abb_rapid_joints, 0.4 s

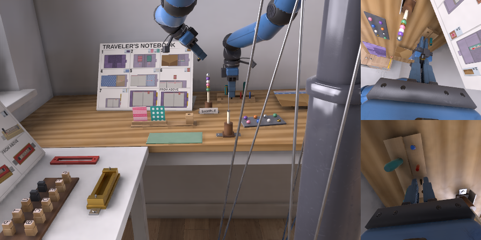R joints 7 29 42 0 -71 -61, 571 -274 37, 0 0 -100, -81 58 0, 16. L joints -21 42 43 42 -81 -90, 591 -135 224, -16 -64 -75, 96 -27 3, 10. Torso joints 817. Base. Camera -484 621 495, 79 -47 -39, -53 -85 -5
T_ROB_R: MoveAbsJ [6.8,28.6,42.1,0.1,-70.5,-61.3], vmax, fine, tool0;
T_ROB_R: g_MoveTo 16.0;
T_ROB_L: MoveAbsJ [-20.8,42.1,42.7,41.6,-81.5,-90.5], vmax, fine, tool0;
T_ROB_L: g_MoveTo 9.7;
Set_torso [817.3];
Set_base [0.0,0.0,0.0];

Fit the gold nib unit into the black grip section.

T_ROB_R: g_MoveTo 0.0;
T_ROB_L: g_MoveTo 0.0;
Set_base [-0.1,0.0,0.0];
